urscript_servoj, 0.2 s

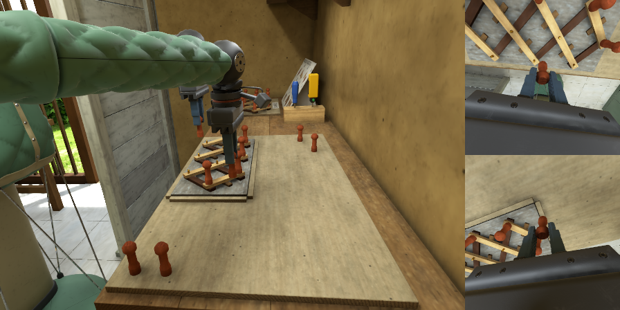R joints 97 25 -98 94 -85 84 -112, 807 6 141, 0 0 -100, 0 -100 0, 23. L joints 96 52 -92 121 94 -90 69, 661 195 177, 0 0 -100, 0 -100 0, 23. Torso joints 600. Camera 969 -577 387, -24 89 -37, 97 24 -7
servoj([1.6882, 0.4436, -1.7148, 1.6369, -1.4833, 1.4670, -1.9614]) # right
rq_move(203) # right
servoj([1.6775, 0.9055, -1.6112, 2.1038, 1.6385, -1.5696, 1.1980]) # left
rq_move(203) # left
set_torso([0.600])

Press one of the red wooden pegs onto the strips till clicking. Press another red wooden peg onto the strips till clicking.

servoj([1.6888, 0.3802, -1.7085, 1.6608, -1.4795, 1.4629, -1.8750]) # right
rq_move(255) # right
servoj([1.6834, 1.0105, -1.6156, 2.1381, 1.6383, -1.5795, 1.1279]) # left
rq_move(255) # left
